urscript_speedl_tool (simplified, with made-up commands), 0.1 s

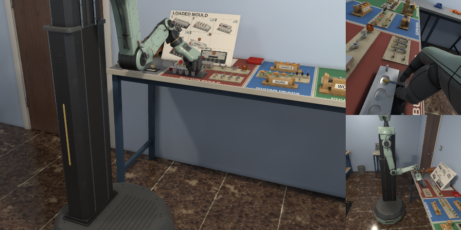R 115 523 1792, 13 94 31, 84 6 -53, 6, tips 19 39 148, 21 74 150, 8 53 83, -13 50 74. Base. Camera 555, 1 40 92, 100 -2 0

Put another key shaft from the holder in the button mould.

speedl(in_tool([0.000, 0.004, -0.004, 0.00, 0.00, 0.00]), a=5)
rq_move(241)
set_thumb([0.000, 0.000, 0.000])
set_index([0.000, 0.000, 0.000])
set_middle([0.000, 0.000, 0.000])
set_ring([0.000, 0.000, 0.000])
set_base([0.000, 0.000, 0.00])
